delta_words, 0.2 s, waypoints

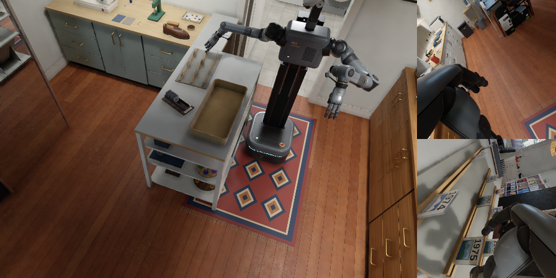R 74 1513 2120, -55 82 16, -41 -10 -91, 35, tips 16 11 124, 27 81 125, 6 44 75, -13 40 66. L 765 1203 1168, 0 100 0, 29 0 96, 96, tips 17 13 122, 29 -106 123, 6 -107 125, -18 -107 121. Base. Camera 1583, 4 79 61, 100 -6 0

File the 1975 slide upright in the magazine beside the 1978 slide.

R down 9 tipaway 0 close 1t500500500i500500500m500500500r500500499 L right 0 tipaway 0
